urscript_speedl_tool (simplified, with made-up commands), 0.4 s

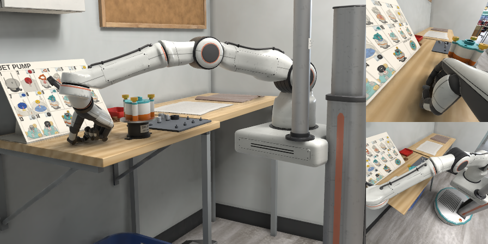R -352 324 1466, -40 87 30, 57 -2 82, 6, tips 24 47 155, 25 86 157, 9 62 105, -14 57 94, -30 56 84. Base. Camera 1174, 0 18 98, 100 2 0

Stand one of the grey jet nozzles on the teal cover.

speedl(in_tool([0.000, 0.000, 0.000, 0.00, 0.00, 0.00]), a=5)
rq_move(255)
set_thumb([0.000, 0.009, 0.000])
set_index([0.000, -0.011, 0.000])
set_middle([0.000, 0.000, 0.000])
set_ring([0.000, 0.000, 0.000])
set_little([0.000, 0.000, 0.000])
set_base([0.000, 0.000, 0.000])
